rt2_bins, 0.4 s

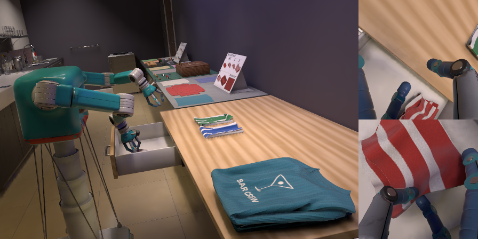R 348 75 711, 33 1 -94, -94 -1 -33, 0, tips 0 -8 121, 75 0 122, 0 5 119, -75 0 122. L 526 298 908, 53 -1 -85, 85 1 53, 36, tips 0 25 123, 96 0 109, 0 -24 123, -95 0 110. Base. Camera 369 -1601 1357, 13 95 -29, 98 -17 -11

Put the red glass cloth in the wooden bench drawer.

0 116 128 116 129 134 128 255 128 128 128 128 128 128 128 128 128 128 128 128 128 128 128 128 128 128 183 128 128 128 128 128 128 128 128 128 128 128 128 128 128 128
